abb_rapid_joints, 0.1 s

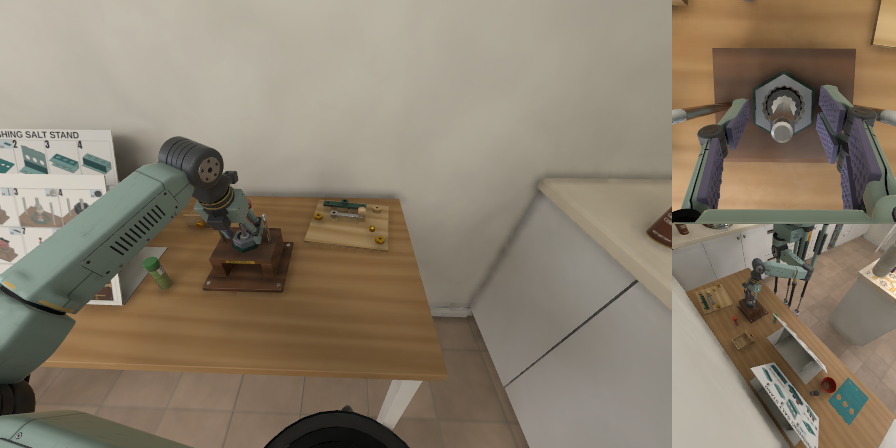R joints -86 95 73 110 88 86 -24, 699 232 118, 35 0 -94, -3 -100 -1, 63. Torso joints 615. Base. Camera 241 1 534, 76 0 -64, 1 -100 0
MoveAbsJ [-85.9,94.6,72.9,110.0,88.2,85.7,-23.7], vmax, fine, tool0;
g_MoveTo 62.6;
Set_torso [614.8];
Set_base [0.0,0.0,0.0];

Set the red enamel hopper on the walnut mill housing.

MoveAbsJ [-85.3,96.8,70.5,108.2,85.7,87.5,-23.3], vmax, fine, tool0;
Set_base [0.0,0.2,0.0];
